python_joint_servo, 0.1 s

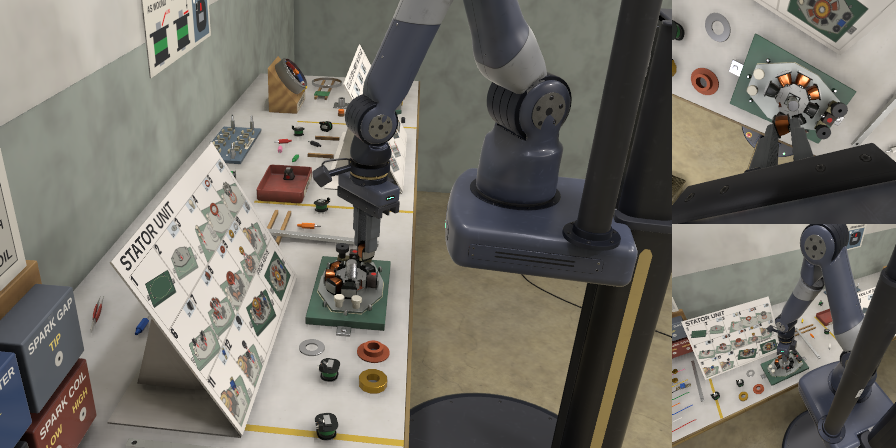R joints -33 35 120 0 24 163, 309 164 916, 0 0 -100, 77 -64 0, 19. Torso joints 587. Base. Camera 136 1190 1483, 19 -87 -46, -97 -22 2
arm.servo_j([-0.583, 0.612, 2.102, -0.004, 0.426, 2.853])
arm.gripper.move(0.019)
torso.move(0.587)
base.move(0.000, 0.000, 0.000)

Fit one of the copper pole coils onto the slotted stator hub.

arm.servo_j([-0.636, 0.661, 2.076, 0.013, 0.403, 2.865])
arm.gripper.move(0.017)
